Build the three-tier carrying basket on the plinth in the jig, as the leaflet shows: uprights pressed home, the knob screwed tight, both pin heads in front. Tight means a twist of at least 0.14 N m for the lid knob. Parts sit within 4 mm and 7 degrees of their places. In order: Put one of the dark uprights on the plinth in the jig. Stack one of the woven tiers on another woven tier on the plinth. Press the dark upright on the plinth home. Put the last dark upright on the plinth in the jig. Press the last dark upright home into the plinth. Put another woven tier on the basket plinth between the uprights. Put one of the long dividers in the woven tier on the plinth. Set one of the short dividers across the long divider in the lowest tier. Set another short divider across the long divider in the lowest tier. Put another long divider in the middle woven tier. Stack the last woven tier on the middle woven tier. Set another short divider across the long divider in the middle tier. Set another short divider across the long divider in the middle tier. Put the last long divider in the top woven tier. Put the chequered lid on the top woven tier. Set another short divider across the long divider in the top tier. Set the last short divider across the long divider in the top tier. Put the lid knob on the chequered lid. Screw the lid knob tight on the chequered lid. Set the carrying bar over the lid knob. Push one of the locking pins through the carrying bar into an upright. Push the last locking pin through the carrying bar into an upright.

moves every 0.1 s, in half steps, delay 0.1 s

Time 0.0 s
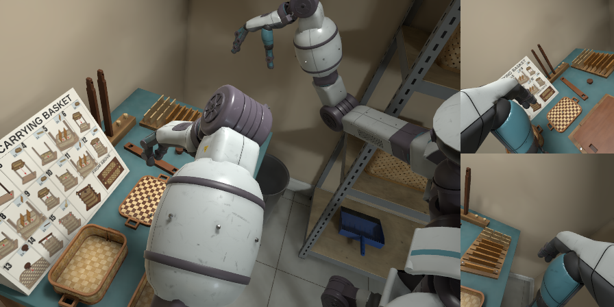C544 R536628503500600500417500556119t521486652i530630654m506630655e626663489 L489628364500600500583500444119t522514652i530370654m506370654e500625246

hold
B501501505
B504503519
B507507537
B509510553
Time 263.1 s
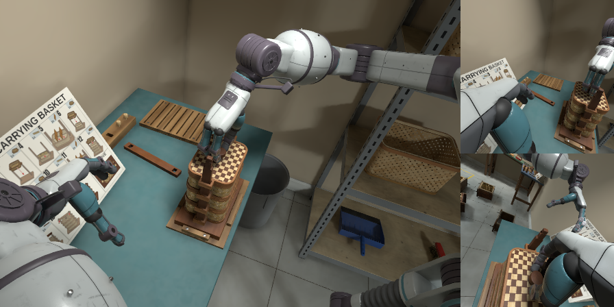C544 R513642397502600500428501430020t520538653i534581654m509577654e620609480 L459634345554581521536500407119t521526645i530358646m505357648e520602235

R503500496500590502500
R503500496502596502500
R501502496502600502500
R501500494502602500500
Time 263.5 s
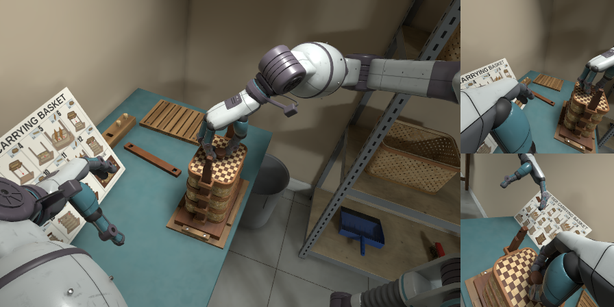C544 R513642397501600499401501489020t520538653i534581655m509576655e620617476 L459634345554581521536500407119t521526645i530358646m505357648e520602235

R499500494502590500500t503511497
R499500496504554501500
hold
hold
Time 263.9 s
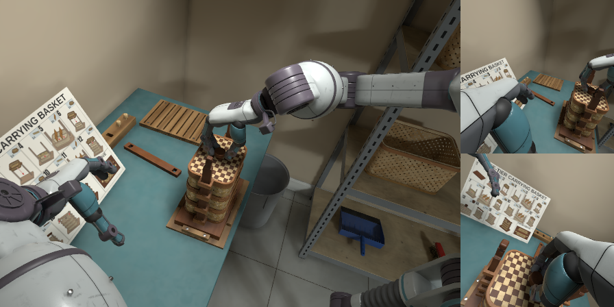C544 R513642397500600499412501547020t520538653i533580655m509576655e610627466 L458635345554581521536500407119t521526645i530358646m505357648e520602235

hold
R498500498500500500500
Rt502506499i500497499m500497499
R498498498500498500500t500501500i500499500m500499500
R498498498500482500500t500499500i500501500m500501500
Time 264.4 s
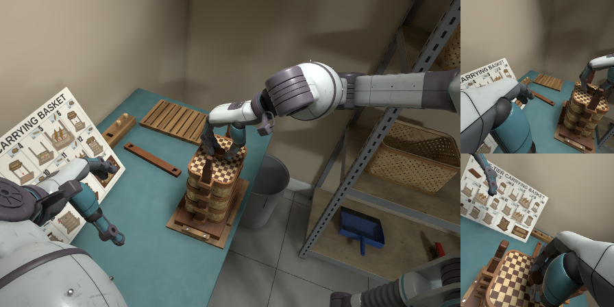C544 R513642397500600500412500548021t520538653i534581655m509576655e609627465 L459634345554581521536500407119t521526645i530358646m505357648e520602235

R498498498500446500500e538466543
R500500500500414500500i500501500m500501500
R502500502498402500500t500500499i500502500m500501500
R500498502498400500500t500499500m500502500
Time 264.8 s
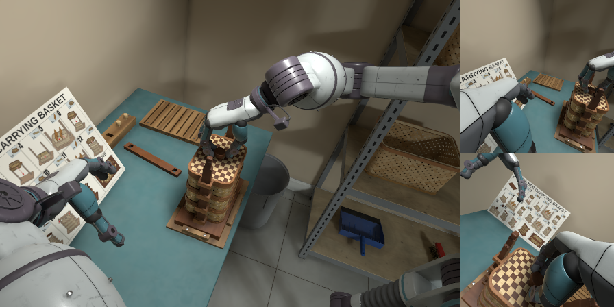C544 R513642396501600501400501506024t520536653i534582655m509579655e616621472 L458635344554581521536500407119t521526645i530358646m505357648e520602235

R498498502498404500500m500501499
R496500501496410499500i500499500
R496500501496414499500
R497498504496414499500
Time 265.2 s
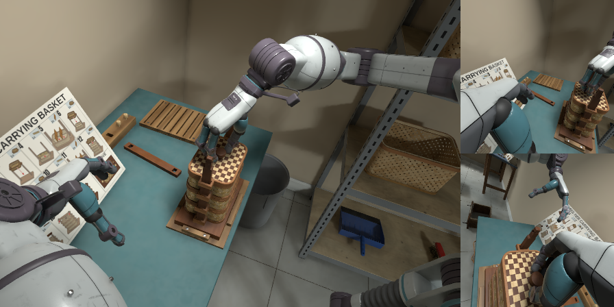C544 R513642397501600501419501441027t520535653i534583655m509580654e621611480 L459635344554581521536500407119t521526645i530358646m505357648e520602235

R498500502498412500500t501500500m500502500
R498500502498410498500
R496500499498406498500
R496500499498402498500
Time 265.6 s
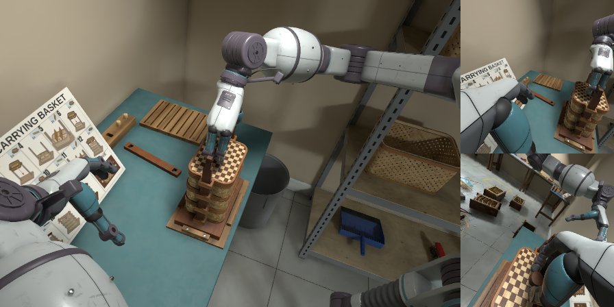C544 R513642397500600500463500407027t520534653i534582655m509581654e614609478 L459634345554581521536500407119t521526645i530358646m505357648e520602235

R496500497500400498500
R496500497502398498500
R498500498503416496500
R498500498503454496500
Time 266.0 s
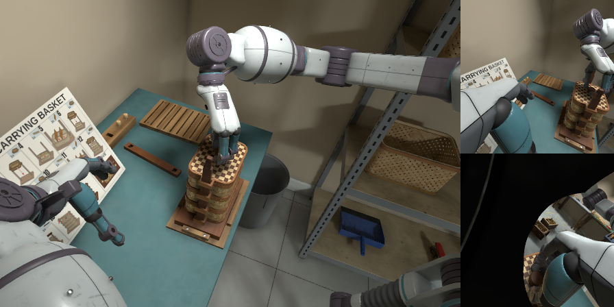C544 R512642397499600499541500409027t521534653i534583655m509582654e596609469 L458634345554581521536500407119t521526645i530358646m505357648e520602235

hold
R502498502
Ri500499500
hold
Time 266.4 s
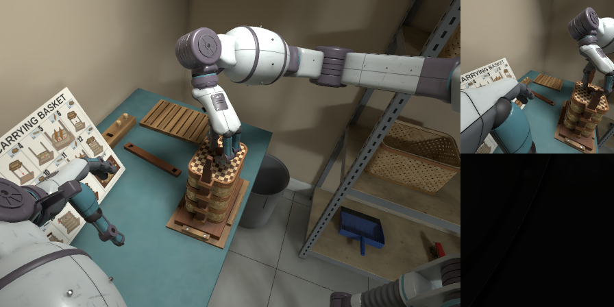C544 R512642397500600500552500414027t521534653i534582655m509582654e590608465 L459634345554581521536500407119t521526645i530358646m505357648e520602235

Rt501501500i500498500m500499500
Rt501505500i500495500m500496500
R500502500500502500500i500499500m500495500
R500502500500504500500t500499500m500495500
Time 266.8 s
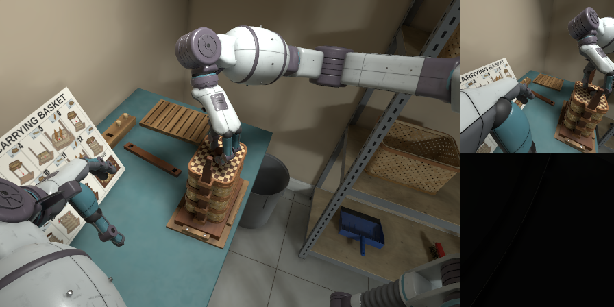C544 R512642397501600500552500414023t521536653i534580655m509579654e590608465 L458635344554581521536500407119t521526645i530358646m505357648e520602235

R500502500500504500500t500501500i499497499m500500499
Rt501506499i499494499m500499499
R500502502500506500500t501510498i499493499m500498499
R500502502500534500500e531500519
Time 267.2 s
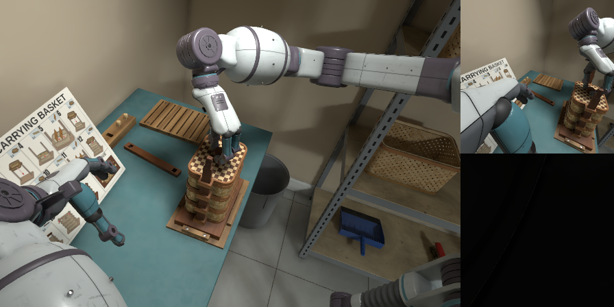C544 R512642397501600500549500413022t521537653i534580655m509578654e591608466 L459634345554581521536500407119t521526645i530358646m505357648e520602235

R502502500500566500500t501509498m500497499
R504502503500586502500t502510497i499493498m500496499
R504502503498592502500t502511497
R504502503498594502500t503512497i499493498
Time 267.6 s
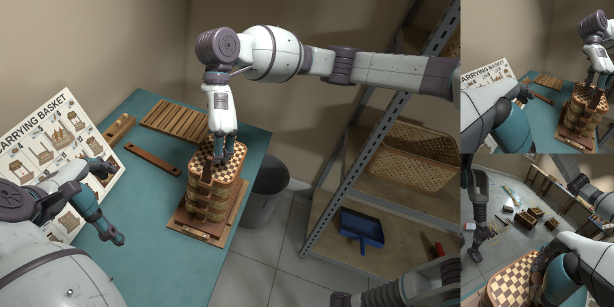C544 R512642397501600501503501400021t520537653i534579655m509577654e601609471 L459635345554581521536500407119t521526645i530358646m505357648e520602235

R502502500500596502500e583494540
R504500499500592502500
R504500499497588504500e560514518
R502502498497588504500
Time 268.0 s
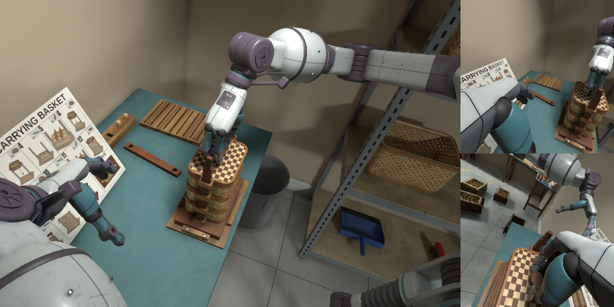C544 R513642397502600500440501420021t520537653i534579655m509577654e616608479 L459634345554581521536500407119t521526645i530358646m505357648e520602235

R502502498500588502500
R502500498502588502500
R503502496502592502500
R501502496500594502500
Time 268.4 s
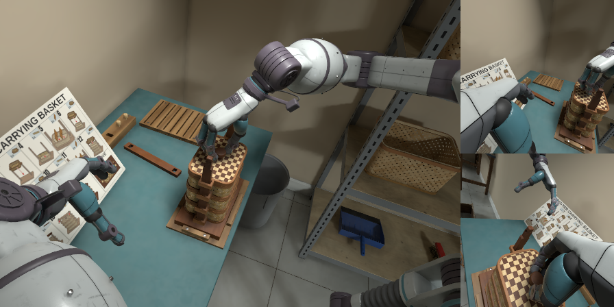C544 R513642397501600499404501473020t520537653i534579655m509577654e622613479 L459634345554581521536500407119t521526645i530358646m505357648e520602235

R501502496500596500500
R501500496502576500500
R500500498504538501500
hold
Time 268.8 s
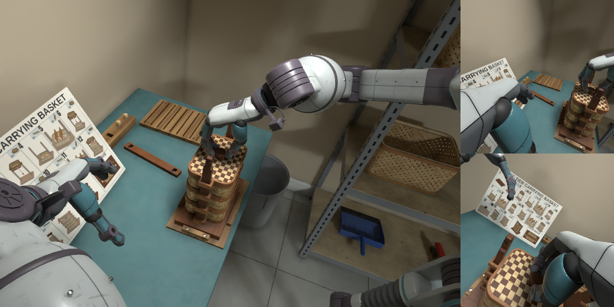C544 R513642396500600499405500531020t520537653i534579655m509577654e614623470 L458635345554581521536500407119t521526645i530358646m505357648e520602235

Rt505512497
Rt504508498i499494498m500498499
hold
hold
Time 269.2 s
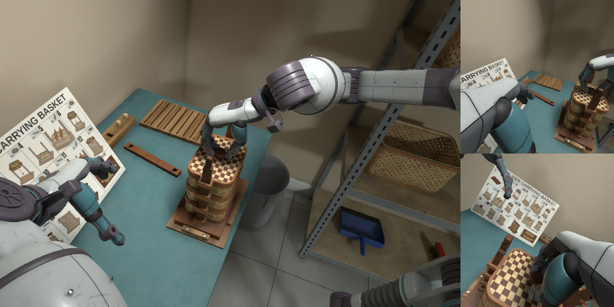C544 R513642397500600500405500532021t521538653i534579655m509577654e613624469 L459634345554581521536500407119t521526645i530358646m505357648e520602235

R501500496
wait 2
Rt503510498m499497499
Rt503511497i498492498m499496498
Rt503509498i499494499m500497499
Rt501503500i500498500m501499500
R500498498500492500500t500499500i501500500m501501500
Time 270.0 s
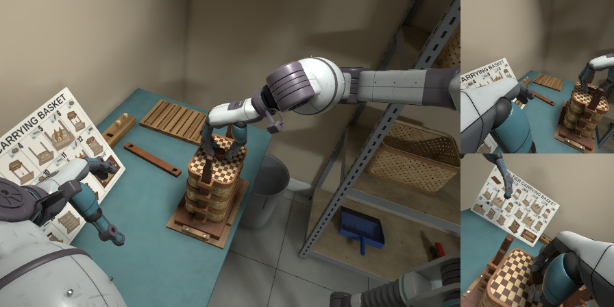C544 R513642396500600500405500532020t521538653i534580655m508577654e613624469 L459634345554581521536500407119t521526645i530358646m505357648e520602235

R500498498500460500500i500501500
R500500500498428500500t500499500m500501500
R500500502498410500500t500499500i500501500m500501500
R499500504498406500500t500498500i500502500m500501500
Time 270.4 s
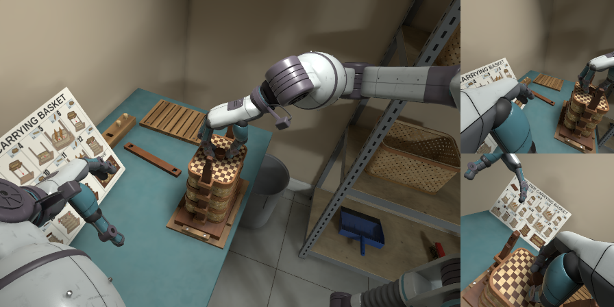C544 R513642396500600501401500513024t521536653i535581655m509579654e618620474 L458635344554581521536500407119t521526645i530358646m505357648e520602235

R497498504498408500500e517442535
R497498504498412500500
R496498501496414499500
R498502502496414497500
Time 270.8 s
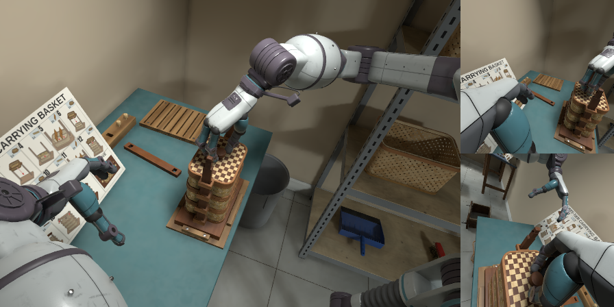C544 R513642397500600501419501442027t521534653i535583655m509581654e621609481 L459634345554581521536500407119t521526645i530358646m505357648e520602235

R496500501498412498500
R496498501498408500500m500501500
R496500499498430500500
R498500500498466498500
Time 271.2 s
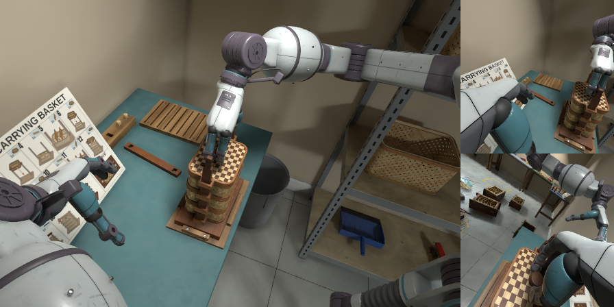C544 R513642397500600500470500404028t521534653i535583655m509581654e612608478 L459634345554581521536500407119t521526645i530358646m505357648e520602235

Ri499499499
hold
Rt501500500
hold
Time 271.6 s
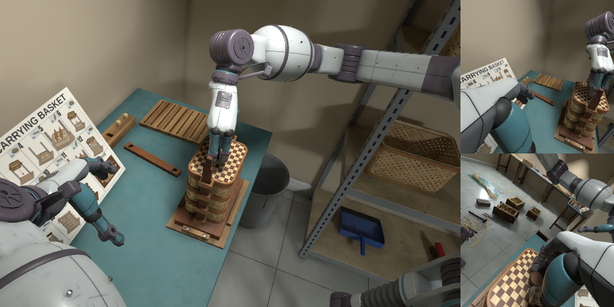C544 R512642397500600499485499401027t521534653i534582654m509582655e608608476 L459634345554581521536500407119t521526645i530358646m505357648e520602235

hold
R498502502
hold
hold
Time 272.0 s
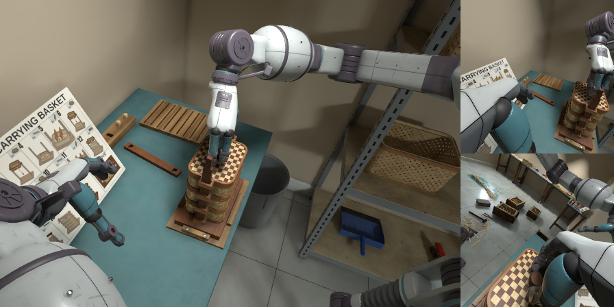C544 R512642397501600499485499401027t521534653i534582654m509582655e608608476 L458635345554581521536500407119t521526645i530358646m505357648e520602235

Ri500501500
R500500500502502500500t500504500m500496500
Rt500505500m500495500
R500500500500504500500m500495500
